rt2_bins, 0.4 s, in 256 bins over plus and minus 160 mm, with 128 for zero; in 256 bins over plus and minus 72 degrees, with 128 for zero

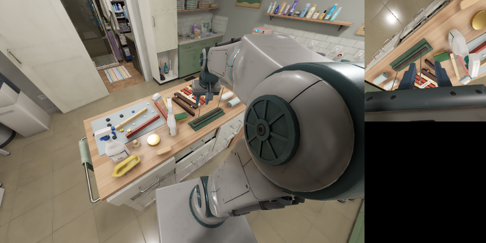R 426 -75 353, 25 -5 -97, 21 98 0, 36. Base. Head -14 48. Camera 1 131 725, 65 -16 -74, -24 -97 0

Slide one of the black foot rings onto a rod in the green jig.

0 128 128 128 128 128 128 173 165 131 146 128 128
